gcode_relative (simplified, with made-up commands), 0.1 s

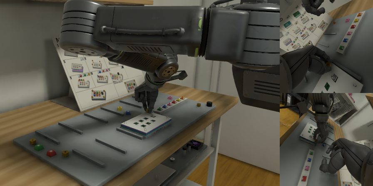R 441 -127 139, 0 0 -100, 34 94 0, 11, tips 15 23 90, 14 56 91, 6 36 62, -8 34 55, -18 33 50. L 430 -3 49, 0 0 -100, -90 43 0, 8, tips 10 -28 105, 22 -46 105, 8 -51 106, -8 -33 53, -18 -34 48. Base. Camera -41 673 361, 58 -76 -30, -79 -61 3

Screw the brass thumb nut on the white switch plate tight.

T2 G91 G1 X0.0 Y0.0 Z0.0 A0.0 B0.0 C0.0 S9.5
T2 M100 (thumb) -0.6 2.9 -0.1
T2 M100 (index) 3.3 -0.4 0.1
T2 M100 (middle) -0.6 -2.4 0.0
